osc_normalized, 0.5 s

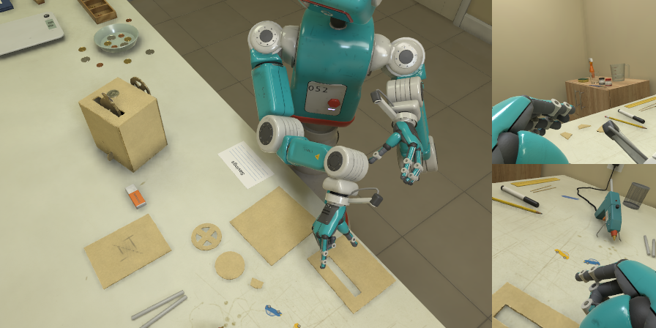R 506 52 65, 42 42 -80, 71 -71 0, 47, tips 10 -8 81, 10 69 82, 4 29 49, -6 27 44, -14 26 40. L 396 111 191, 70 -48 -53, -70 -60 -38, 63, tips 10 8 81, 14 -69 82, 3 -70 83, -8 -70 80, -19 -69 68. Camera 876 -46 738, -63 -12 -77, -18 98 0

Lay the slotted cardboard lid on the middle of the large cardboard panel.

[0.109, 0.009, -0.143, 0.000, 0.000, 0.000, 0.23, 0.004, 0.108, 0.001, 0.004, -0.107, 0.001, 0.000, 0.000, 0.000, 0.000, 0.000, 0.000, 0.000, 0.000, 0.000, 0.003, 0.000, -0.001, 0.000, 0.000, 0.000, -1.00, 0.000, 0.000, 0.000, 0.000, 0.000, 0.000, 0.000, 0.000, 0.000, 0.000, 0.000, 0.000, 0.000, 0.000, 0.000]
